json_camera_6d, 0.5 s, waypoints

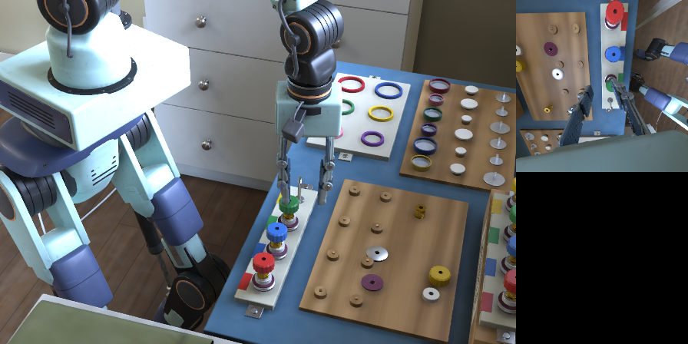R 73 27 1210, 0 79 61, -100 -3 4, 43. Base. Camera 873, 0 -78 -62
{"arm": {"position": [0.073, 0.027, 1.210], "rotation": [-0.054, 0.614, -0.787, -0.999, -0.033, 0.043], "gripper": 0.043}, "base": [0.000, 0.000, 0.000]}

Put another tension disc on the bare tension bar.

{"arm": {"position": [0.131, 0.052, 1.196], "rotation": [0.623, 0.482, -0.615, -0.782, 0.384, -0.491], "gripper": 0.043}, "base": [0.000, 0.000, 0.000]}
